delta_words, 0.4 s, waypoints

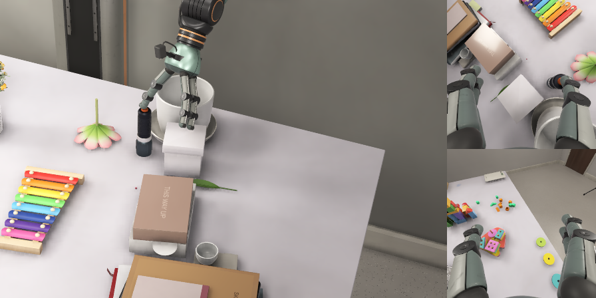R -781 807 1530, -53 50 -69, -79 0 61, 126, tips 0 -75 146, 12 74 147, -12 74 147. L -52 938 1271, -28 81 -52, -64 24 72, 126, tips 0 76 145, 12 -74 147, -12 -74 147. Camera 1096, 5 63 78, 100 -7 0

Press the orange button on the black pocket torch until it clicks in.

R right 1 L left 5 up 48 near 3 tipaway 1 tipright 1t500499500
